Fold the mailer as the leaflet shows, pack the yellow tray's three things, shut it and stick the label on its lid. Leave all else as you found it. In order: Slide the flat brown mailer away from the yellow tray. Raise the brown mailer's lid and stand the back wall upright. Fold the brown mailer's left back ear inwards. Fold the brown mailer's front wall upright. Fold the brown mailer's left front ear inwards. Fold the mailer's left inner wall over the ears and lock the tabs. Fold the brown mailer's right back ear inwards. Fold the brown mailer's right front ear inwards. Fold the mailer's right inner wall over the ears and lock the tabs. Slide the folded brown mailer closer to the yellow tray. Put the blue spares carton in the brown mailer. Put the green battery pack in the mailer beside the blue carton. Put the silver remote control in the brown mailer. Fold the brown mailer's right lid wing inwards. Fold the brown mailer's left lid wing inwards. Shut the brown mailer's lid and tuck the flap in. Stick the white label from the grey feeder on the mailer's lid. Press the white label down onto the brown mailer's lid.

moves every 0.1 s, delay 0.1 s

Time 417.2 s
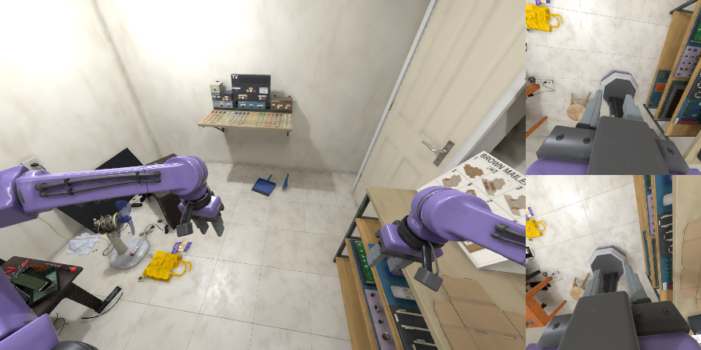C538 R576614305492599507598509480041e633560236 L466615328509600503598491480039e389549284 E512538

R501500499 L502500500 B501500507
B506500501
B516500499
B528500499
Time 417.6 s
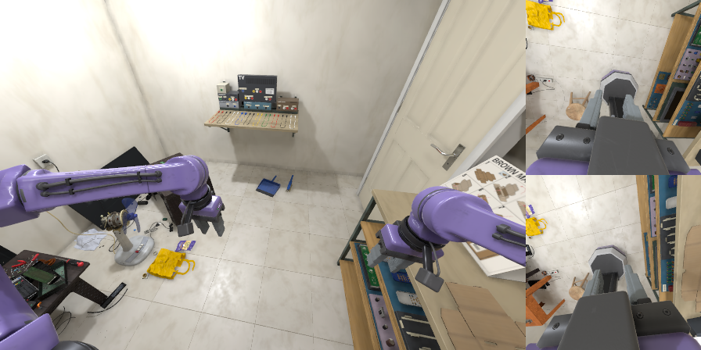C538 R576614305492599507598509480041e633560237 L466615328509600503598491480039e389548285 E512538

L500502505500501500500 B540500499
B549500499
B557500499
B563500500
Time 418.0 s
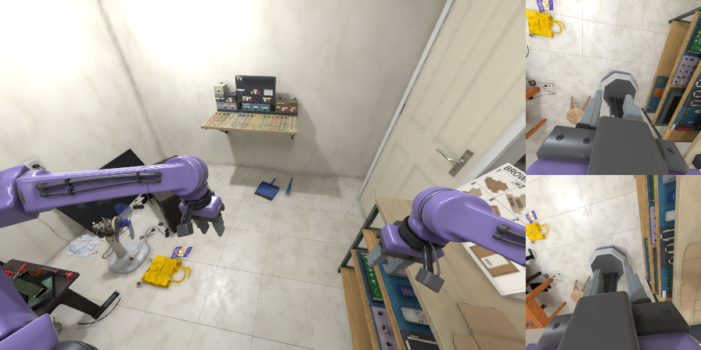C538 R576614305492599507598509480041e633560233 L466615328509599504597491479039e388549281 E512538

B566500500
B567500500
B566500500
B564500500
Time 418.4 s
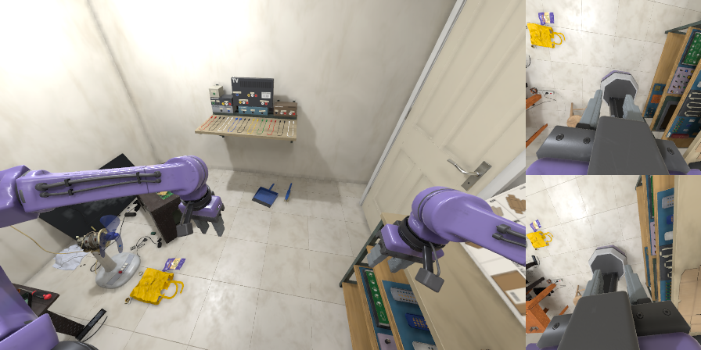C538 R576614305492599507598509480041e632560232 L466615328509599504597492479039e388549280 E512538

B558500500
L500499498 B551500500
B542500500
B532500500
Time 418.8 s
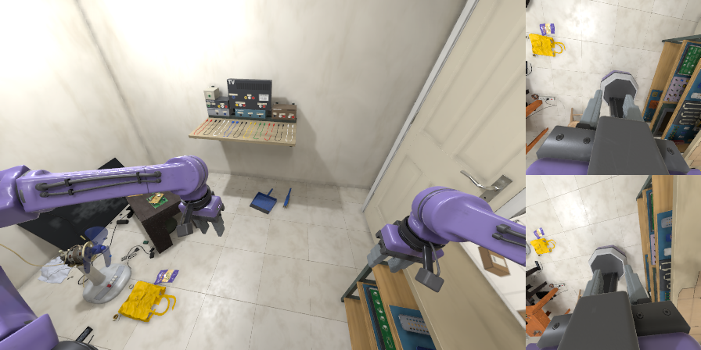C538 R576615304492599507598509480041e633560233 L466615328509600503597492479039e388548281 E512538

B520500500
B508500499
B501500496
B499500490
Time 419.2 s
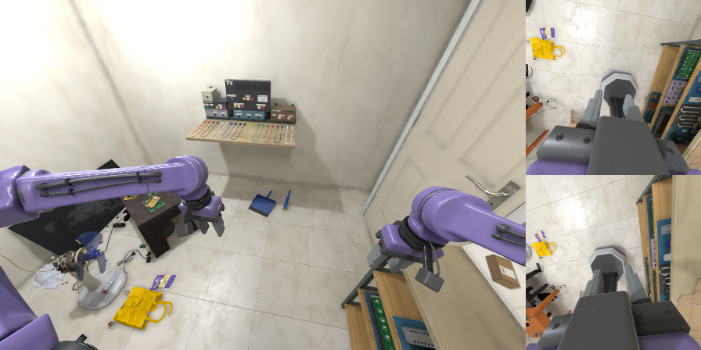C538 R576615304492599507598509480041e633560235 L466615327509600503597492479039e389548283 E512538

B500500483
B500500475
R502501502 L502501503 B500500468
B500500461
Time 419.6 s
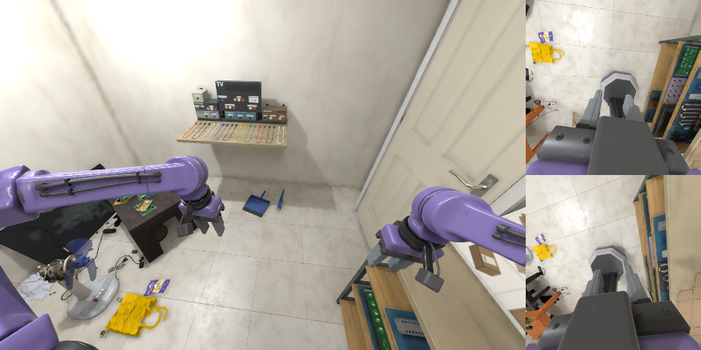C538 R576614305492599507598509480041e633560237 L466615328510599504597491479039e388549282 E512538

B500500455
B500500448
R501500499 B500500442
B500500437
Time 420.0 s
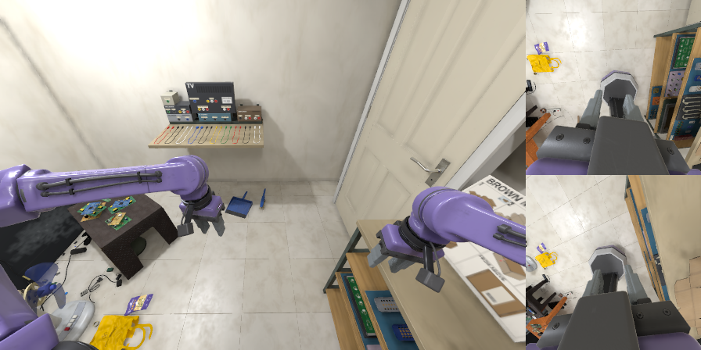C538 R576614305492599507598509480041e633561239 L466615328509599504597491479039e388548282 E512538

L501500500 B500500432
B500500428
B500500424
B500500421
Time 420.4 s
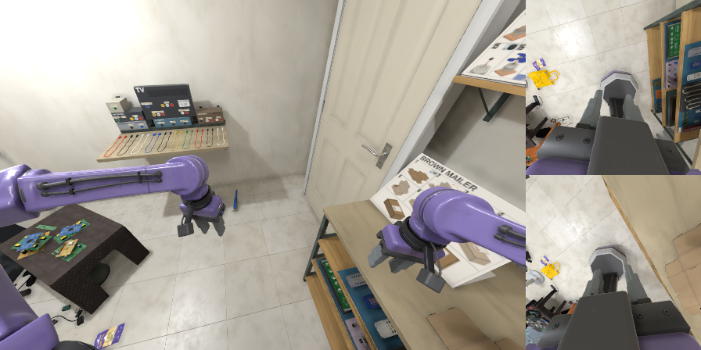C538 R576614304492599507598509480041e633561239 L466615328509599503597492479039e388548281 E512538

B500500418
B500500416
B500500414
L501500500 B500500414
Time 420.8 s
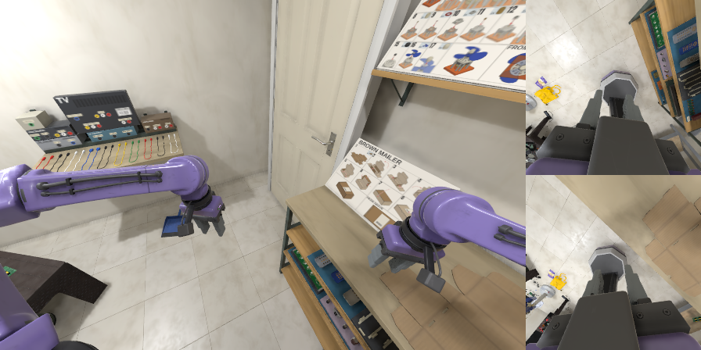C538 R576614304492599507598509480041e633561239 L466615328509599503597492479039e387548280 E512538

B500500413
R500500499 B500500414
B500500415
B500500417
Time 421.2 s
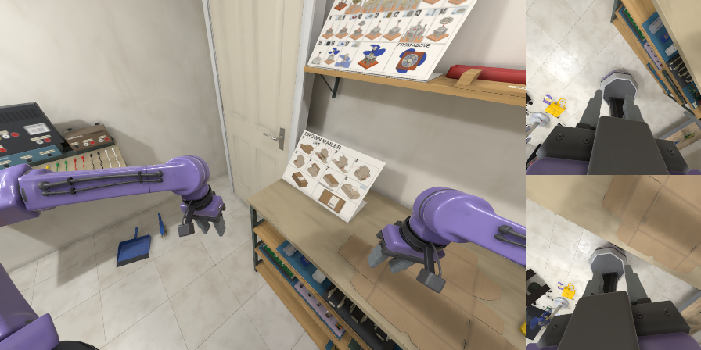C538 R576615304492599507598509480041e633561239 L467615328509599503597492479039e387548281 E512538

B500500419
B500500422
B500500426
B500500430
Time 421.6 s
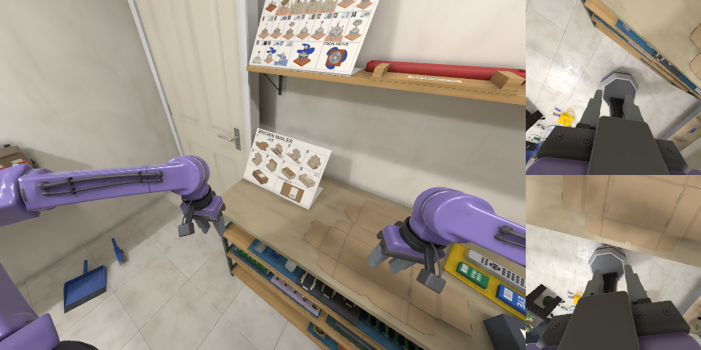C538 R576615304492599507598509480041e633561239 L467615328509600503597492479039e388548281 E512538

B500500435
L499500500 B500500440
B500500446
B500500452
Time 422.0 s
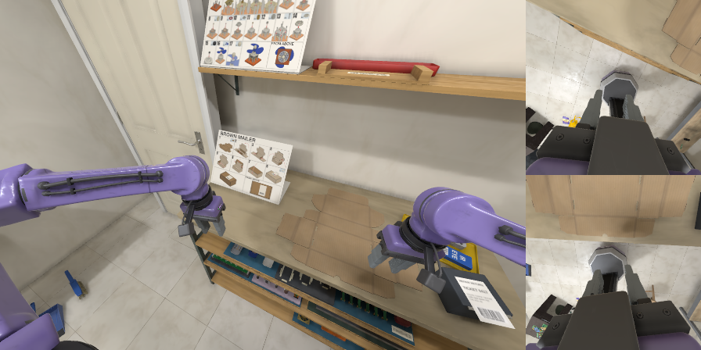C538 R576615304492599507598509480041e633561238 L466615328509600503597492479039e388548282 E512538

L499499499 B500500458
R499500501 B500500465
L499500499 B500500472
L499500500 B500500479
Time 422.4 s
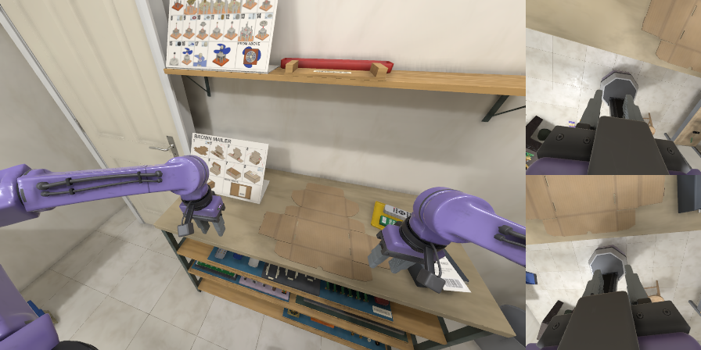C538 R576615305492599507598509480041e633561237 L466615328509600504597492479039e389548283 E512538

B500500486
R499499500 L498500500
hold
hold
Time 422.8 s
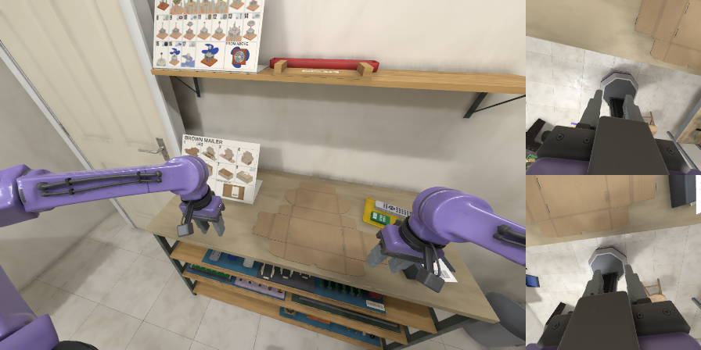C538 R576615305492599507598509480041e633561236 L466615328509599504597492479039e389548284 E512538

R499500500
hold
hold
hold
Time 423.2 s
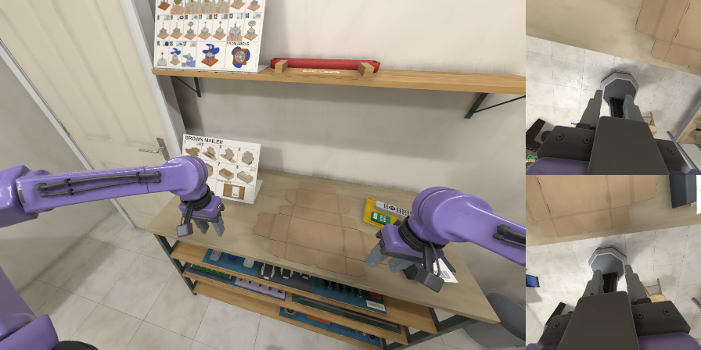C538 R576614305492599507598509480041e633560236 L466615328509599504597492479039e389549284 E512538

hold
E496505
E484525
E466552
E454572
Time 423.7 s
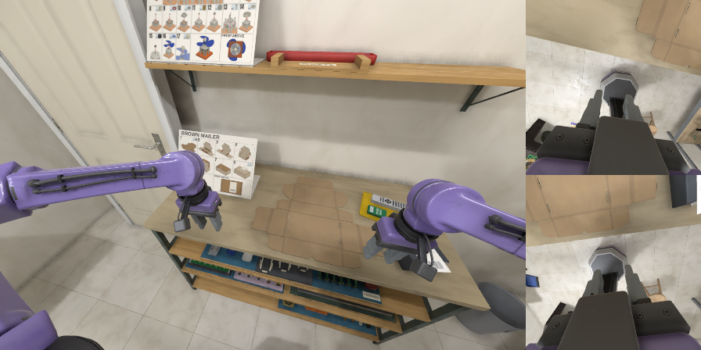C541 R574613307492599507598509484041e633559240 L463614327509599504598491482039e387548280 E510541

E455570
E469548
hold
hold
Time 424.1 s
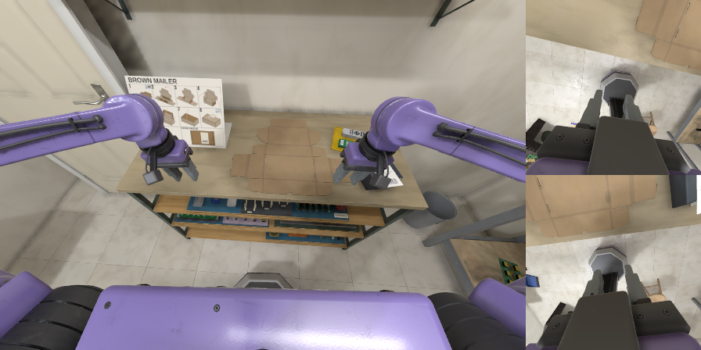C556 R559609322491599505600509501041e629555266 L447609322509599505600492499039e380543263 E501556

hold
hold
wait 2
R503512517502500501460 L513512518502500499460
R506525535504500503500 L527525536504501497500
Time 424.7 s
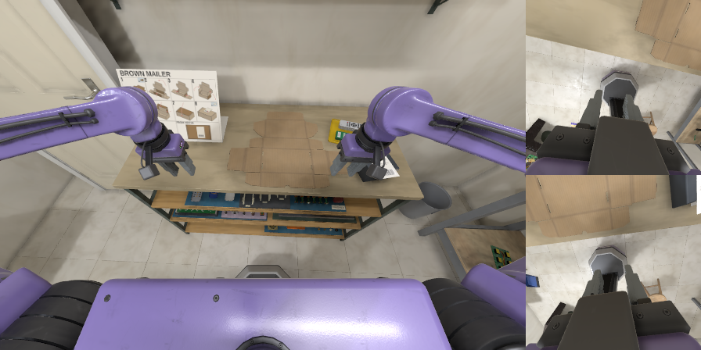C557 R558608323491599505600509502041e629554267 L446608322509599506600491500039e380542262 E500557

R509536549506500504500 L538536552506502496500
R511540555506501505500 L543540558506502495500e536503555
R511541556507501504500 L544540559507502495500e537511554
R510539555508501504500 L544539557507502494500
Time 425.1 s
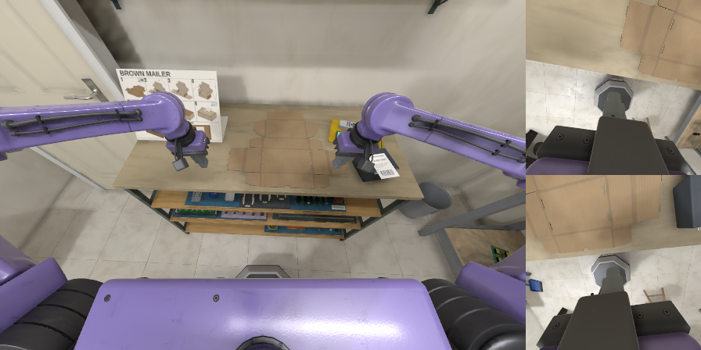C557 R560619337487599510599513502000e627556272 L457619337512599511599488498000e389540275 E500557

R509539554508500504500 L543539556508502494500
R510539554508500505500e488517524 L543539557508502494500
R510540555508500505500e487519524 L544540558508502494500
R511540555508500505500e486522524 L544540558508502495500
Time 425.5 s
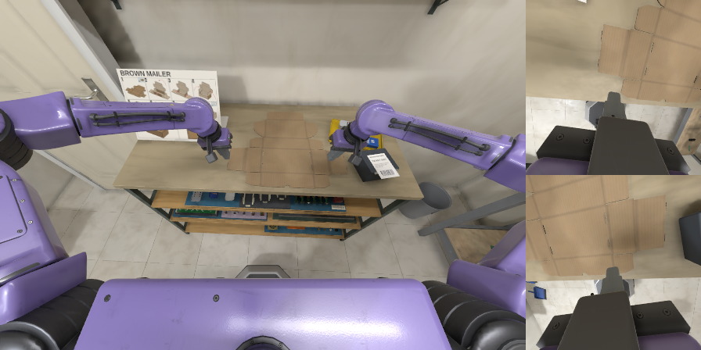C557 R563630353483597517599517503000e624560280 L469630354517597517598483495000e402546293 E500557

R510540555508501504500 L544540558507502495500
R509537552507501504500 L541537554507501495500
R506526537506501503500 L530526539506501496500
R504514521 Le516520509
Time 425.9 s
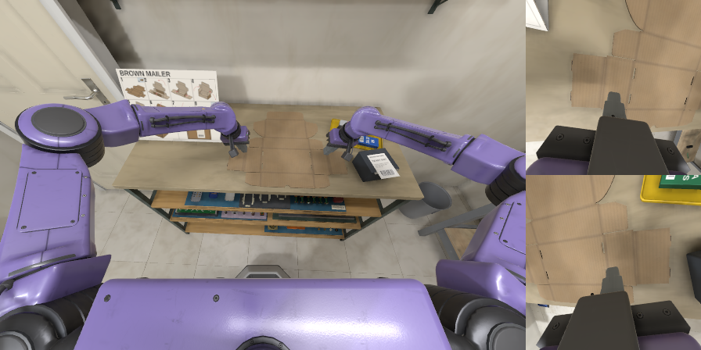C557 R566644371478595524598522504000e618567288 L483643373523595523597479492000e417557304 E500557

L506504507
hold
R499499499
hold
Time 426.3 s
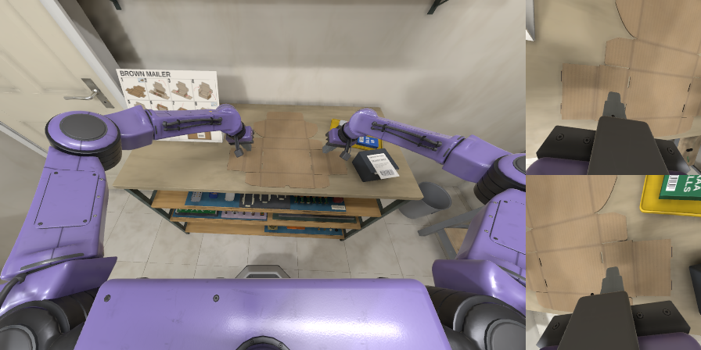C557 R567647376476593527597523504000e616569290 L487647378524593526597477491000e422563307 E500557

R501508501 L501509502
R502521501 L503522503
R503531500 L504532502
R503534500 L503534502
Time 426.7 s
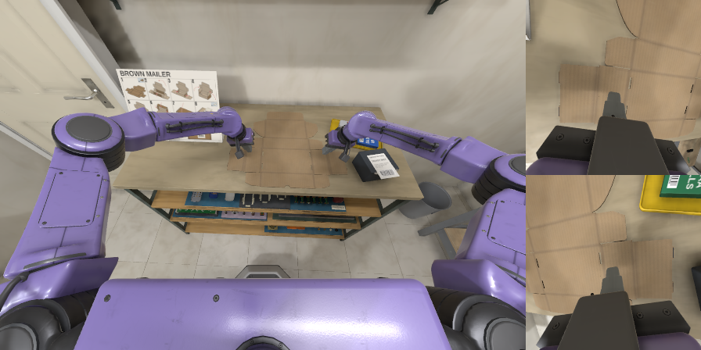C557 R567651376476593527597523504000e616570291 L487651379525593526597477491000e422564307 E500557

R502530500e496515503 L502530502
R501526500e496515504 L501525501500501500500
R499519498 L499518498
R497511495 L497511494
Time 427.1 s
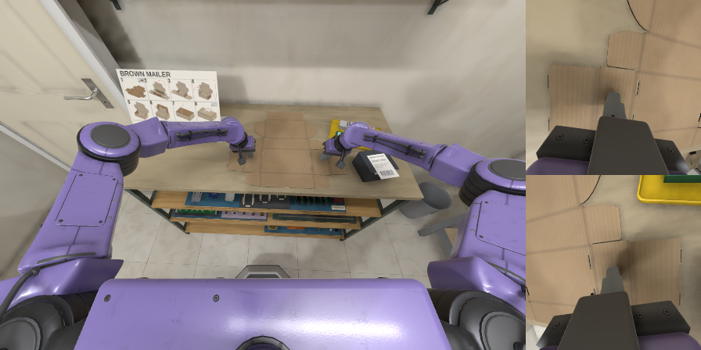C557 R568661376476593527597523504000e614575292 L488661379525593526597477490000e426570308 E500557

R493505491 L493505490
R490505485 L490505485
R485505480 L485505480
R482505475 L482505475499499500500e477490493
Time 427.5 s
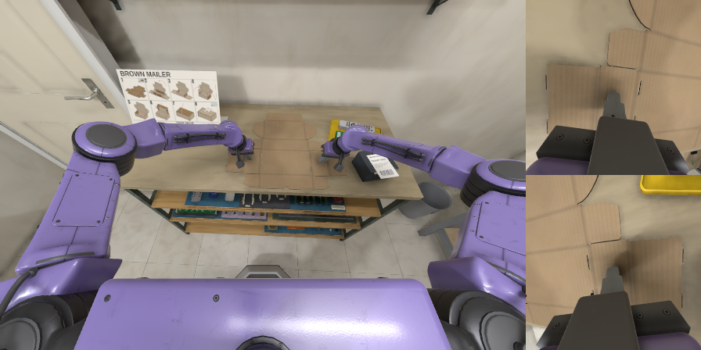C557 R566662374477593529597523504000e614575292 L486662377525593527597477490000e424570308 E500557

R479505471 L479505471
R477505469 L478505469
R477505469 L477505468
R477505469 L477505468
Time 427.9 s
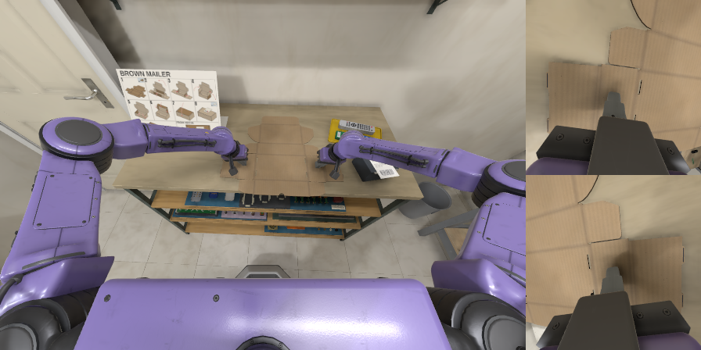C557 R560661366477593529597523504000e617573290 L480661368525593527597477490000e416565306 E500557

R478505471e504500496 L479505470
R480505473 L481505473
R483505478 L484505477e484494491
R487505482 L487505481e487498493
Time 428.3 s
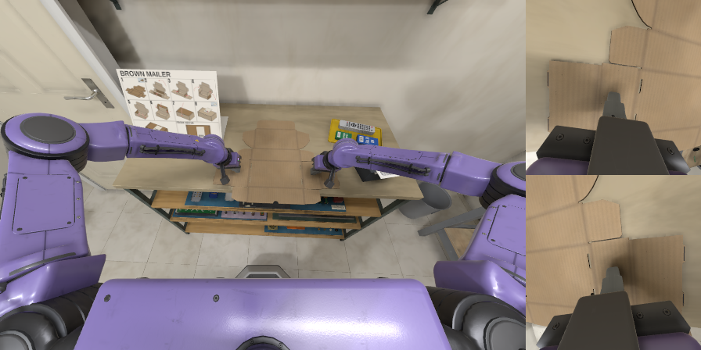C557 R554661357477593529597523504000e618572288 L474661359525593527597476491000e410560302 E500557

R490505487 L491505487
L494505492
R496501495 L496502496
R497494497 L498495497
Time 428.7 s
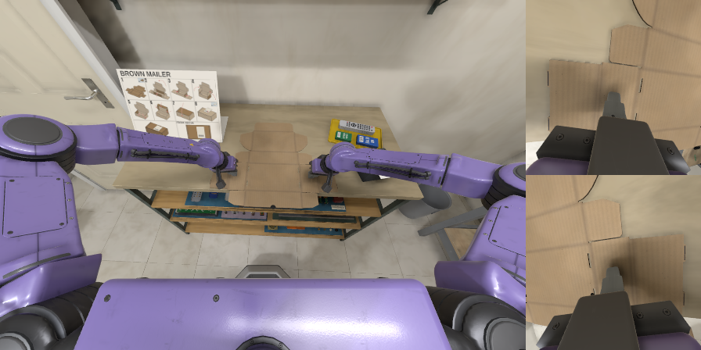C557 R552661354477593529597523504000e619571288 L472662356525593527597476490000e406559300 E500557

R498486498 L498486498
R499477500499499500500 L499477499
R500471500 L500471499
R500468499 L501468499
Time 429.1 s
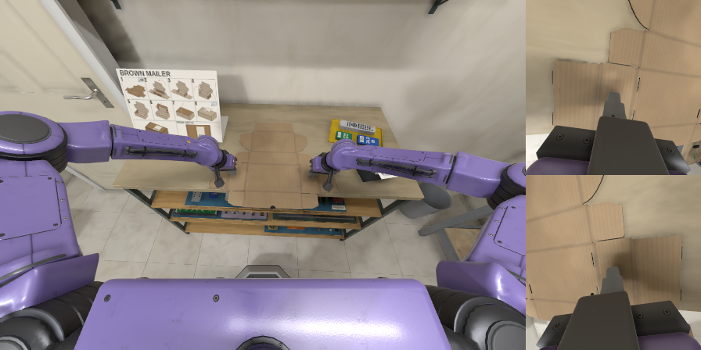C557 R551657353477593527597523504000e620570286 L471657355525593526597477491000e405556298 E500557

R500473499 L501473500e493489492
R500483500 L500483501
hold
hold
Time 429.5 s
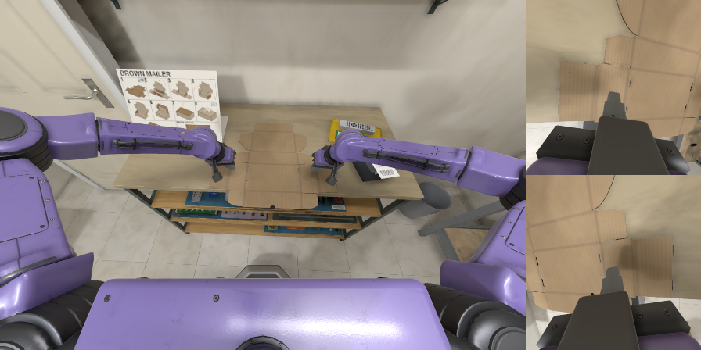C557 R551649353477593527597523505000e621566285 L471649355525593526597477491000e403552296 E500557

hold
hold
R485502484505501499500e502502498 L499493517497497488540
R469504468510501498500e500504500 L497486535494494477540
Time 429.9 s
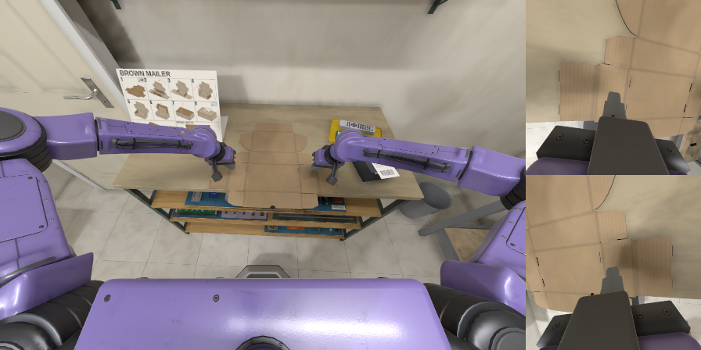C557 R551648353477593527597523505000e621566284 L471648355525593526597476491000e403552296 E500557

R456506455514501497500e496505505 L494481550491492467540
R451505452516501497500e490507512 L493481556491491464540
R450505451516501497500e484510520 L500489561493488464540
R450506452516501498500e475517528 L510499565495483466526
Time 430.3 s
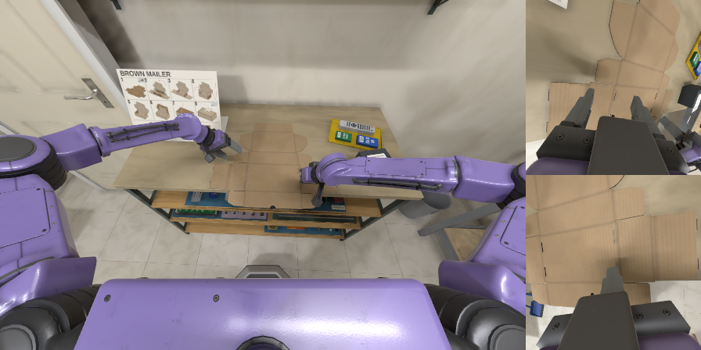C557 R538651339481589541598518507000e621567286 L471643370554582521583445503079e397565295 E500557

R449509456517501498500 L520508568497479469500
R449511462517501498500 L523513566497477471500
R461509474513501499500 L517512548498483480500
L509508526499490488500
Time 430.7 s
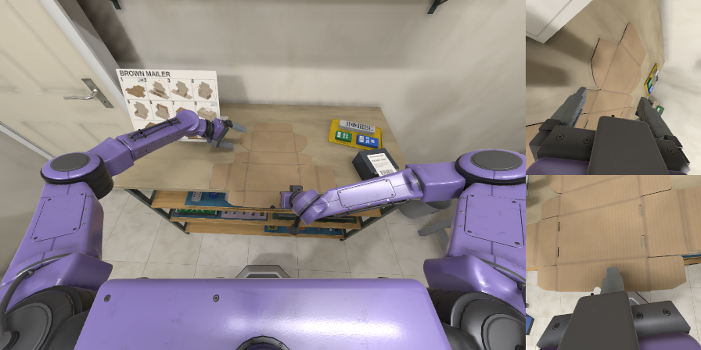C557 R522654324484580557599513509000e609573296 L476645392573561532557421521093e405582300 E500557

R492501495
L502500501501498499500
hold
hold
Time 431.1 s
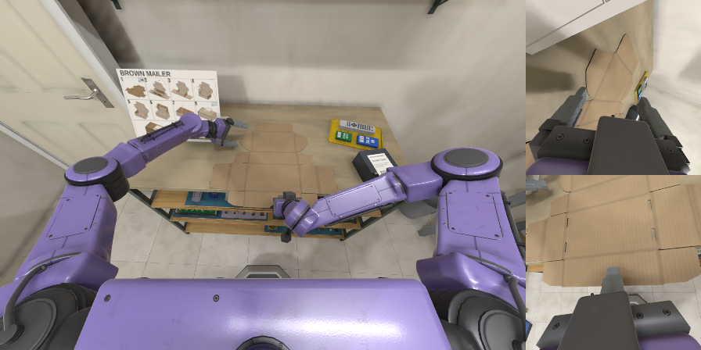C557 R518654322484578561599513509000e603577301 L477646396575556536550417524093e410588302 E500557

hold
R500505501 L500503501
R500509500 L501505501
R500513500 L501507501
